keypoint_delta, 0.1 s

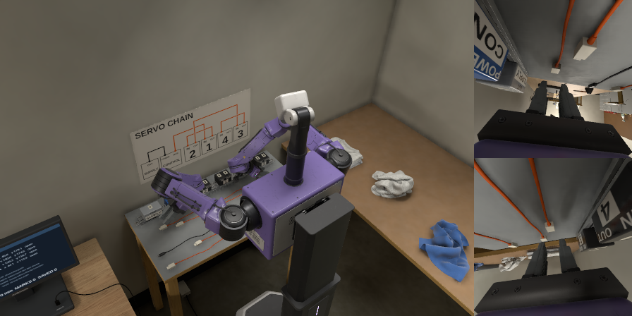R 129 1494 1536, 64 65 42, -56 0 83, 26. L -324 1494 1236, -64 64 -43, 55 0 -83, 26. Base. Camera 1550, 0 67 74, 100 0 0

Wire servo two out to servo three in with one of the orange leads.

R500528500500500500500500500 L500528500499500502500500502 B500500500
